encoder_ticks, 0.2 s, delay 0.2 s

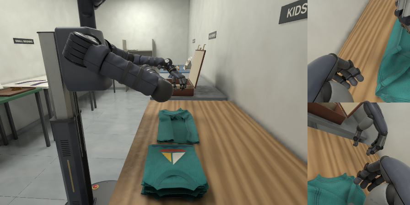R joints 61 4 -87 109 16 -76 65, 427 181 163, 21 15 -97, 76 60 26, 36, tips 15 22 124, 21 72 126, 4 72 125, -12 73 121, -28 75 110. L joints 60 65 -68 89 113 -50 -50, 560 298 163, 8 -15 -99, -53 83 -17, 36, tips 15 -21 124, 21 -73 125, 4 -73 125, -12 -73 122, -28 -75 109. Torso joints 741. Base. Camera 261 -907 443, 9 95 -29, 99 -10 -2
2741,2094,1059,3284,2228,1184,2788,36,15,22,124,21,72,126,4,72,125,-12,73,121,-28,75,110,2732,2792,1277,3059,3331,1484,1474,36,15,-21,124,21,-73,125,4,-73,125,-12,-73,122,-28,-75,109,741,0,0,2048

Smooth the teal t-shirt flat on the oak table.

2702,2193,1058,3394,2171,1086,2860,36,15,21,124,21,72,126,4,72,125,-12,73,121,-28,75,110,2696,2873,1236,3200,3197,1666,1697,36,15,-21,124,21,-73,126,4,-73,125,-12,-74,122,-27,-75,109,742,0,0,2048
